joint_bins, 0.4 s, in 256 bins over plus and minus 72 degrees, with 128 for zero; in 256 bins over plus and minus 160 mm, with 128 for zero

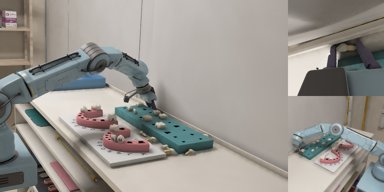R joints -9 67 28 49 -62 60 30, 793 219 16, 40 -4 -92, -10 -99 0, 47. Torso joints 494. Base. Camera -87 -1200 471, 50 84 -23, 87 -50 6

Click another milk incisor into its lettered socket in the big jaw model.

128 127 128 127 128 130 127 132 128 128 128 128
